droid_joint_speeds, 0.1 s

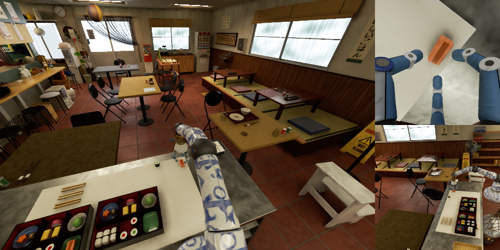R joints 13 65 18 51 -18 66 92, 684 -61 872, 0 0 -100, 1 -100 0, 53, tips 0 -34 146, 30 17 146, -30 17 147. Torso joints 554. Base. Camera 24 122 1598, 79 -27 -55, -32 -95 0

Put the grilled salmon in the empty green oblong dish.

[0.01, 0.11, -0.01, -0.10, 0.00, -0.01, -0.04, 0.63, 0.000, 0.000, 0.000, 0.000, 0.000, 0.000, 0.000, 0.000, 0.000, -0.001, 0.000, 0.000, 0.00]
